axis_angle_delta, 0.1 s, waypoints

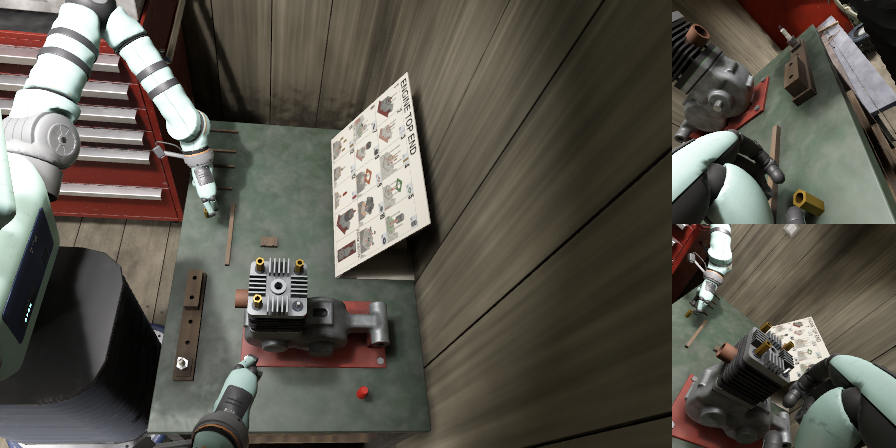R 475 -184 1082, 7 20 -98, 36 91 21, 14, tips 14 20 91, 14 58 92, 6 36 62. L 346 292 816, 2 -5 -100, -45 89 -5, 15, tips 14 -20 90, 14 -59 92, 5 -36 62. Base. Camera 512 -331 1797, 12 51 -85, 99 -2 13

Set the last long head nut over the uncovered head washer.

right position: 0.0 -0.1 0.0; rotation: -0.74 0.14 -0.66 0.4; gripper: 1.4; thumb: 0.0 0.0 0.0; index: 0.0 0.0 0.0; middle: 0.0 0.0 0.0
left position: 0.0 0.0 0.0; rotation: -0.42 -0.41 0.81 0.8; gripper: 1.5; thumb: 0.0 -0.1 0.0; index: 0.0 0.1 0.0; middle: 0.0 0.0 0.0
base: 0.0 0.0 0.0
